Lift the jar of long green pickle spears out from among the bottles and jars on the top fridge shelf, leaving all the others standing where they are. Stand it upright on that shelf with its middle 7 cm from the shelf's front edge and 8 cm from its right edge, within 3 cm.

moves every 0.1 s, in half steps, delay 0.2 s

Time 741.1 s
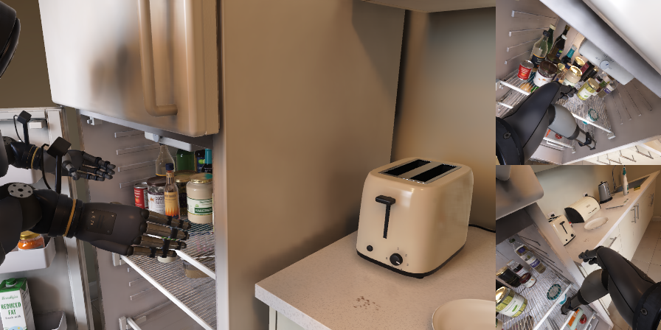C515 R460569407536549579592496460096t515488623i521606624m504606625r487607622l472604602e416561300 L400567484585534460460493409096t515512623i521394624m504394625r487393622l472396602e309561412

hold
Lt500501499i500498499
Lt500508497i500491496m500495498r500498499
Lt499515492i500484491m500490494r500492495l499495497
Lt501520487i500479485m500482487r500485490l499489492
Lt501516487i500484488m500482486r500483488l498483485
Lt500510491i500490490l499487488
Lm500493495r500492494
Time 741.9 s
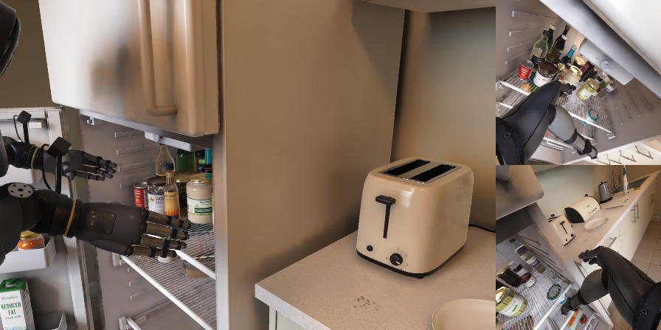C515 R460569407536549579592496460096t515488623i521606624m504606625r487607622l472604602e416561300 L400567484585534460460493409096t516529614i521377615m504379616r487382614l471388597e309561412

Lt499501498i500498497r500494495l499496495
Lt500499501i500502501m500500501r500499499l500499498
L502502500500498496500t500492507i500512509m500510508r500511509l502509509
L506508500502496492500t500488510i500512510m500513510r500512510l502511511e504500488
L512516498502492486500t500488509i500512509m500513510r500513509l501506505e506500480
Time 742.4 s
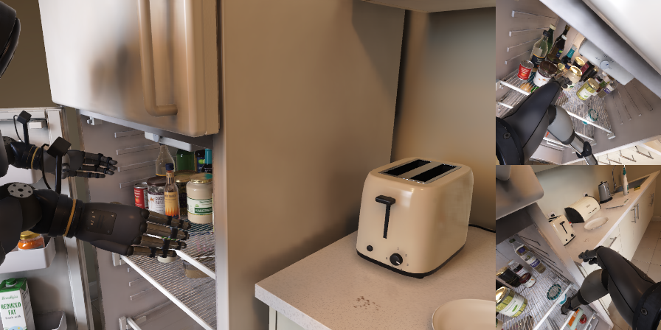C515 R460569407536549579592496460096t515488623i521606624m504606625r487607622l472604602e416561300 L400567484585533460460493409096t515536607i521372609m504370610r487371606l470379588e310561412

L516524498504488480500t500492505i500505504m500505504r500506504l500504503e514502472
L524532498506482474500t500495503i500505503m500505503r500504502e528508466
L534540500506478474500t500496501l500501501e542514464
L548546503502472478500t500499500i500506502m500504501e550518469
L562552507498468484500t500505497i500501500m500501500e554520479
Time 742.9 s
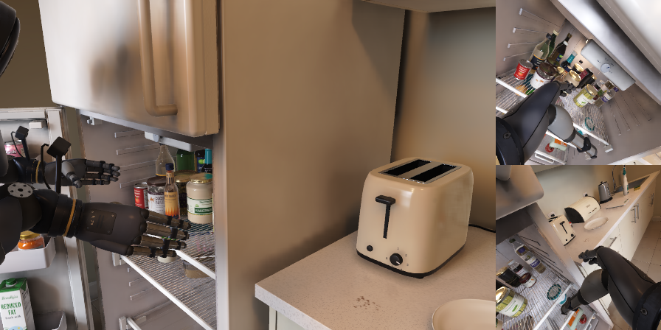C515 R460569407536549579592496460096t515488623i521606624m504606625r487607622l472604602e416561300 L405573484594518471470502405096t515521619i521386620m504385621r487386617l472389597e315563404

L570552511494468496500t500499500e540518500
L576548515490470508500t500489504i500504502m500503501e518514526
L566536515488474512500t500497501i500499500m500499500e485508564
L552518511490480510500t500496501i500501500m500501500e447498613
L536512508494484510500t500504499i500497499m500498500e432484657
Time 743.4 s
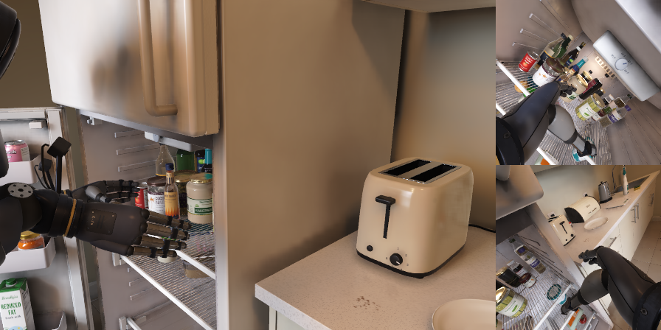C515 R460569407536549579592497460096t515488623i521606624m504606625r487607622l472604602e416561300 L422585487599511496495500400096t515518619i521390621m504388621r487386617l472389597e324567404

L528516510494484510500i500498499m500499500e465488630
L538524514492480514500e521508570
L560524511490476516500e564526527
L570522509492472518500
L570522507496468516500e604534489
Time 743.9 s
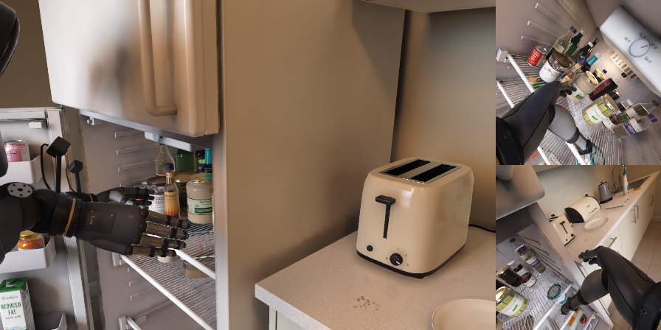C515 R459569407536549579592496460096t515488623i521606624m504606625r487607622l472604602e416561300 L435591492596523514516492402096t515518620i521388620m504387622r487386617l472389597e322568433

L566522507500466514500e606528495
L564522507504466510500e606518509
L558518507506468506500e598508515
L548514503506474506500e584502515
L534510500506480504500e564498507
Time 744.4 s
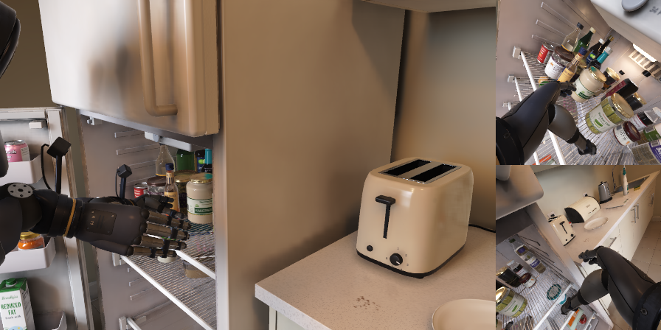C515 R460569407536549579592496460096t515488623i521606624m504606625r487607622l472604602e416561300 L452598495585534542546495411096t515518620i521388620m504387622r487386617l472389597e350574434

L522506500504486504500
L510502500
hold
L500502500500500500500
hold
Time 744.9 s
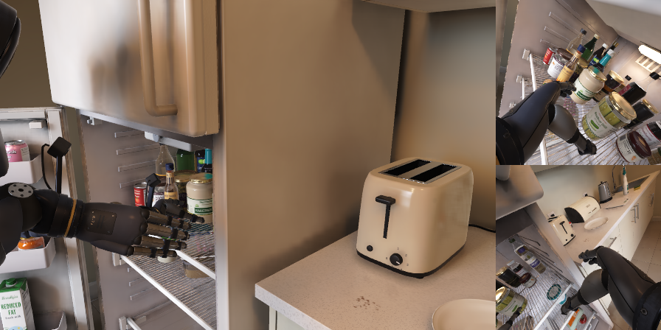C515 R460569407536549579592496460096t515488623i521606624m504606625r487607622l472604602e416561300 L459600495577534554557500418096t515518620i521388620m504387622r487386617l472389597e360574434

L502500500
L508500506
L520502516
L536504528
L550506535
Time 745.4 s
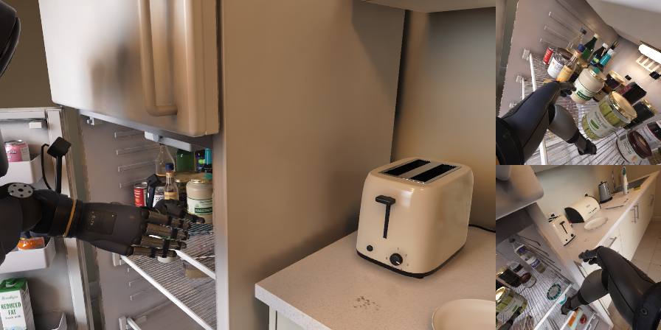C515 R460569407536549579592496460096t515488623i521606624m504606625r487607622l472604602e416561300 L460600496577534554557500418096t515518620i521388620m504387622r487386617l472389597e362573435

L560506541
L564506545e572476539
L560504541e567470549
L550500537t500498501m500502501r500501501l500502501e559468547
L538500528t500495503i500503502m500505503r500504503l500505503e546472534
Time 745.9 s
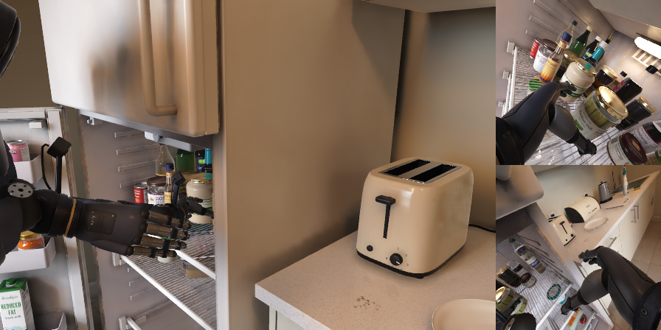C515 R460569407536549579592496460096t515488623i521606624m504606625r487607622l472604602e416561300 L475601507577534554558500418096t515518620i521388620m504387622r487386617l472389597e380568444

L526500520m500505503l500505504e534478522
L514498510i500504503r500504502e518486512
L506498504t500497501i500501500m500501500r500503501e506494506
Lt500499500i500503501m500501500
Lt500498501i500505502m500502501r500501501l500502501
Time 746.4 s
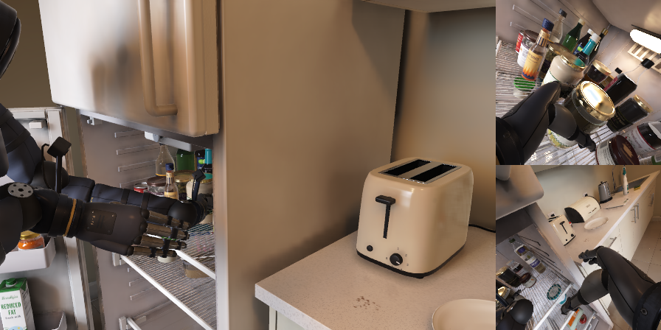C515 R460569407536549579592496460096t515488623i521606624m504606625r487607622l472604602e416561300 L483601513577534554557500418096t515514622i521390623m504392625r487391620l472394601e388563450

Lt500497501i500504501m500504501r500504501l500504502
Li501500500m500505500r500505501
Lt500497501i500499500m500505500r500505500l500500501
Lt500497501m500505500r500505500
Lt500493500i500498499m500506500r500504500
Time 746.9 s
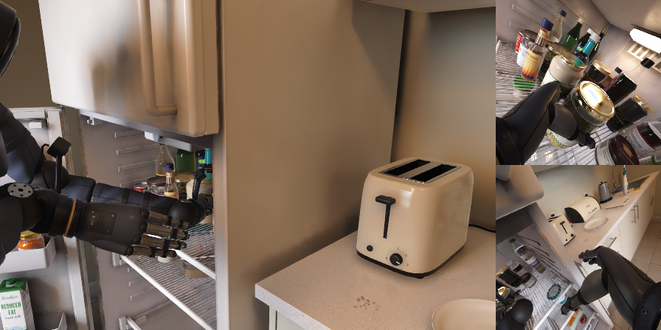C515 R460569407536549579592496460096t515488623i521606624m504606625r487607622l472604602e416561300 L483602513577534554557500418096t515510624i521396625m504397625r488396622l472398604e388563450

Lt500499500m500505500r500505500l500504502
Lm500505500r500505500l500504502
Lt500500501i500501500m500501500l500504502
Lt500482502i500507502m500504500
Lt501468502i500513503m500507500r500503500
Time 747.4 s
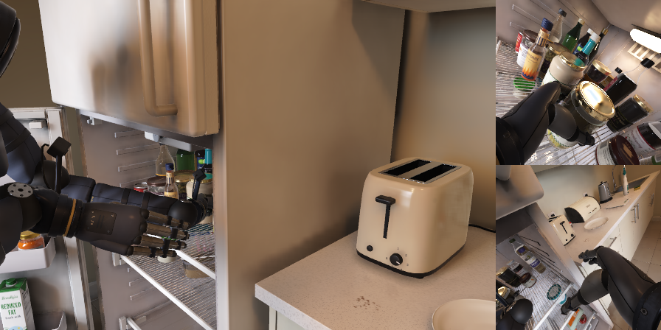C515 R460569407536549579592496460096t515488623i521606624m504606625r487607622l472604602e416561300 L483602513577534554558500418093t515508624i521396625m504404625r488404622l472403606e388563450

Lt501461500i499518504m500510500r500505501
Lt501465500m500511500r500506501
L502494500
L502486500i500516503
L502478500
L500468500
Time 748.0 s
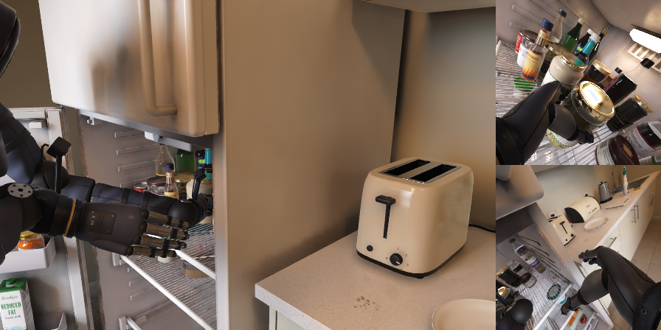C515 R460569407536549579592496460096t515488623i521606624m504606625r487607622l472604602e416561300 L483601513577535554558500418086t514503625i520399626m504404625r487404622l472404607e388563450

L498466498t507465500
L498468496
L498478498
Lt508464500i500514503m501509500
hold
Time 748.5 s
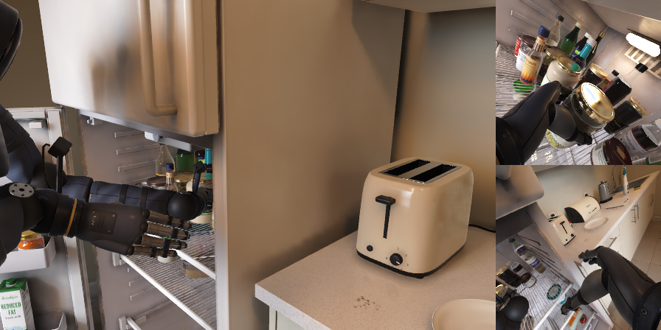C515 R460569407536549579592496460096t515488623i521606624m504606625r487607622l472604602e416561300 L484596513577535554557500418086t511504624i520400626m503405625r487404622l472404607e386564450

hold
hold
Lt508465500
hold
L498492496
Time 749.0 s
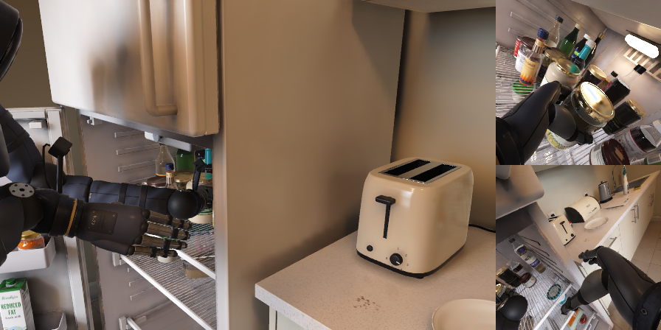C515 R460569407536549579592496460096t515488623i521606624m504606625r487607622l472604602e416561300 L484595513577535554557500418086t513503624i520400626m503405626r487404622l472404607e386564450

hold
hold
L500494484500504500500
L506496468500510500500
L513496448500516498500
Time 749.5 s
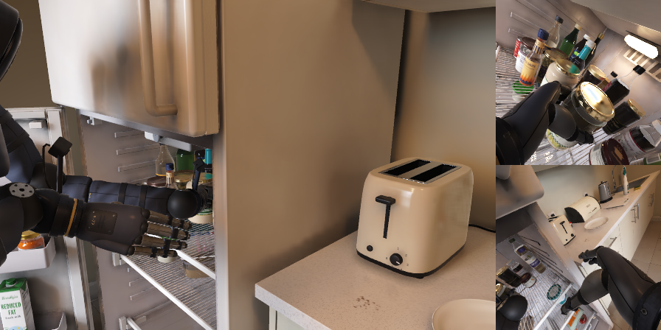C515 R460569407536549579592496460096t515488623i521606624m504606625r487607622l472604602e416561300 L484595513577535554557500418086t514503625i520400626m503405626r487405622l472404607e385564450

L517496432500522498500
L519496420500526500500e476512490
L521496414502528500500e476512492
L523496412500530498500
L523498412500530500500
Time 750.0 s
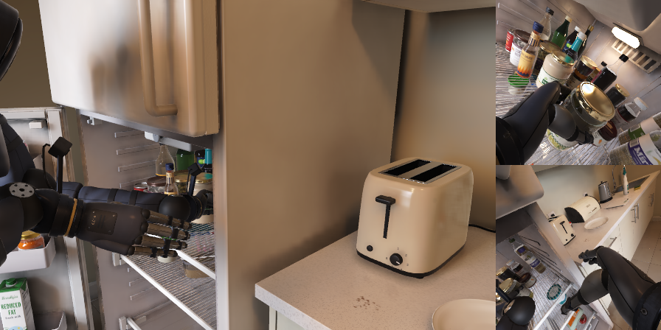C515 R460569407536549579592497460096t515488623i521606624m504606625r487607622l472604602e416561300 L488595496586535538541500409086t514503625i520400626m503405626r487405622l472404607e380567446

L523496414500530500500
L523498416500528500500
L519508432500524498500
L513520450500518498500
L504524472500510500500e504498502
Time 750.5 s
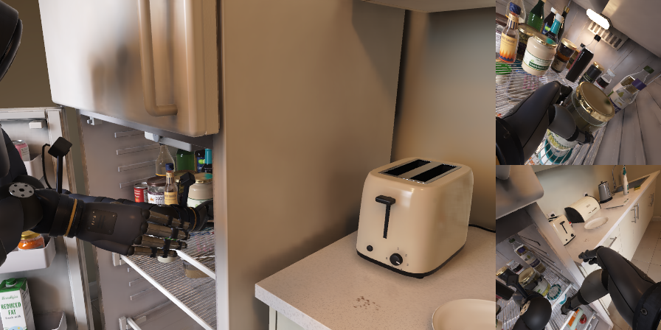C515 R460569407536549579592496460096t515488623i521606624m504606625r487607622l472604602e416561300 L496596472593534514515500401086t514503625i520400626m503405626r487405622l472404607e376570442

L500520490
L498510500
hold
hold
Lt504465500i501513503m499510500r500505500
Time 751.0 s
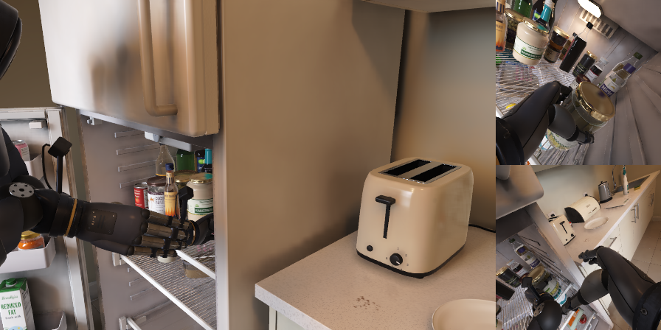C515 R460569407536549579592496460096t515488623i521606624m504606625r487607622l472604602e416561300 L497601466594534508509500400086t515503625i520400626m504405626r487405622l472404607e377569442

L498502500t503473501i501510502m500507500r500504500
L498500500t501491501i500503501m500502500r500501500
L498498500t500501500i499500500m500499500r500499500l500499500
L498496500t500502500i500499499m500498500r500497500l500498499
Lt501502500i500497499m500497500r500497500l500497498
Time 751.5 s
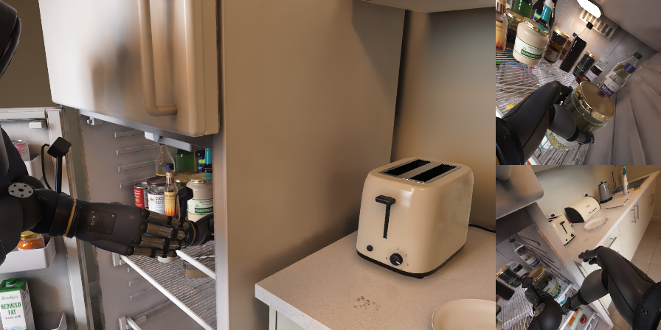C515 R460569407536549579592496460096t515488623i521606624m504606625r487607622l472604602e416561300 L497601466594534508509500400088t515505624i520399626m504405626r487405622l472404607e377569442

L496498498t501502500i500493497m500496500r500495500l500495498
L496498498t501511496i501486493m500485497r500486497l499486492
L494498500t501512495i501484491m500486496r500487497
L492498500t500508497i501489494
L480498498i501498498
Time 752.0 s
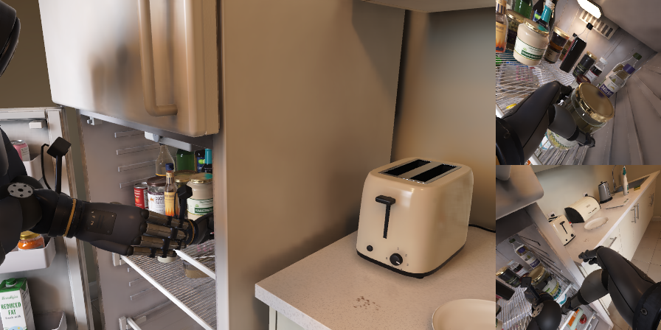C515 R460569407536549579592496460096t515488623i521606624m504606625r487607622l472604602e416561300 L496600466594534508509500400096t515514622i520391623m504393624r487393620l472395602e376569442

L466496496i500505503r501499499
L444494495t500499500i500505503
L426494493
L416492489i500501500
L414488483e416504507
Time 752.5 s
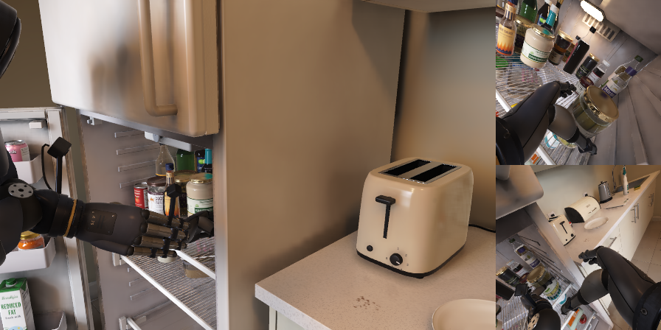C515 R460569407536549579592496460096t515488623i521606624m504606625r487607622l472604602e416561300 L487600465593535508509500400096t515518620i521388621m504387622r488388618l472390598e364572443

L420484469e420502501
L426480455e428500487
L435478447e438498479
L445478447e450498481
L460484460
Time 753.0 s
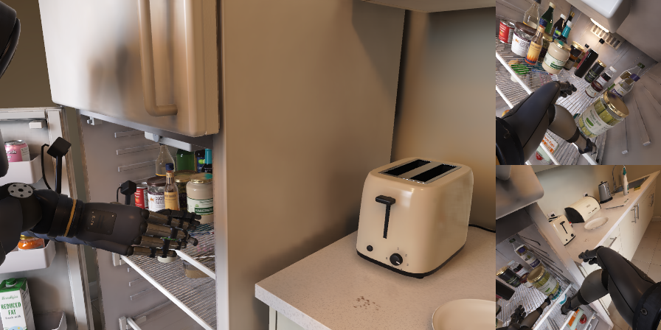C515 R460569407536549579592496460096t515488623i521606624m504606625r487607622l472604602e416561300 L464595457593535508509500400096t515518620i521388621m504387622r488388618l472390598e343572441

L476490476
L490496488
L496498496
hold
hold
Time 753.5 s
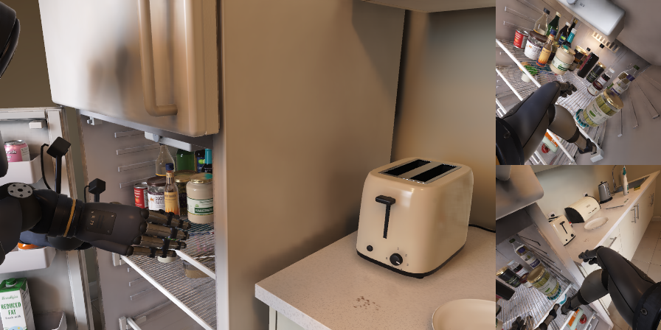C515 R460569407536549579592496460096t515488623i521606624m504606625r487607622l472604602e416561300 L457592449594534508509500400096t515518620i521388621m504387622r488388618l472390598e337572438

hold
hold
L502502502
L502502504
L502502502
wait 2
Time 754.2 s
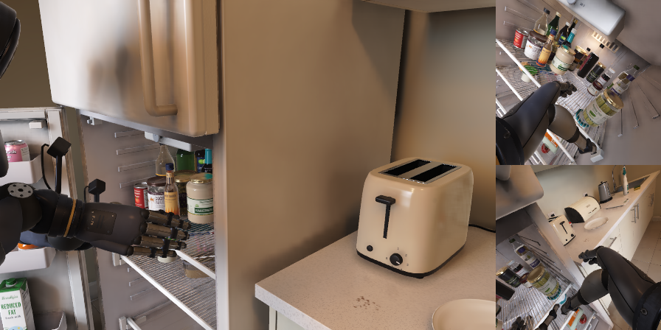C515 R460569407536549579592496460096t515488623i521606624m504606625r487607622l472604602e416561300 L457592450594534508509500400096t515518620i521388621m504387622r488388618l472390598e337572439

hold
hold
hold
hold
hold
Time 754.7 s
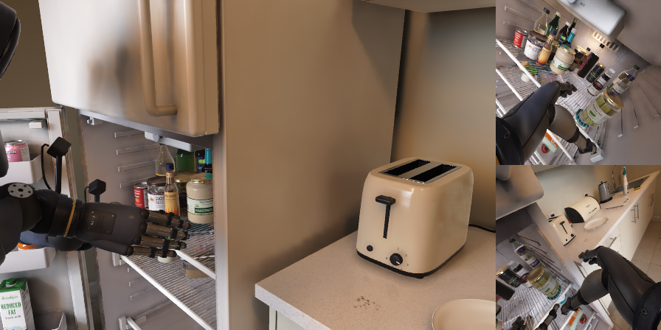C515 R460569407536549579592496460096t515488623i521606624m504606625r487607622l472604602e416561300 L457593450594534508509500400096t515518620i521388621m504387622r488388618l472390598e337572439

hold
hold
hold
hold
hold
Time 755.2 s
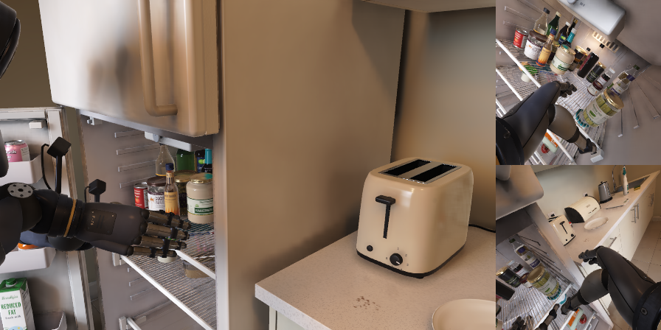C515 R460569407536549579592496460096t515488623i521606624m504606625r487607622l472604602e416561300 L457592450594534508509500400096t515518620i521388621m504387622r488388618l472390598e337572439

done
